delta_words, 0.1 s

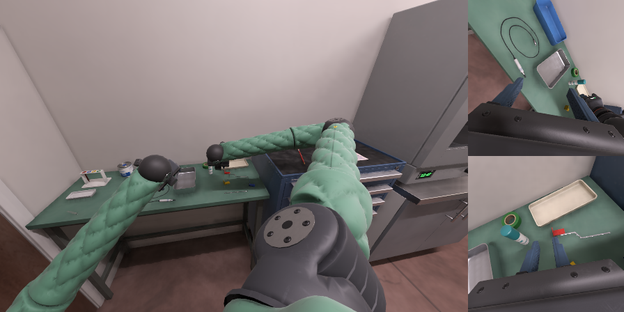R -77 490 773, 2 74 67, 100 1 -5, 26. L -268 399 531, -18 69 70, 59 -50 64, 87. Camera 577, 0 48 88, 100 0 0

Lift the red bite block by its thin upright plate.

R left 1 down 11 tipnear 1 cw 1 tipright 1 L right 11 up 1 away 7 tipnear 1 tipright 1 close 40
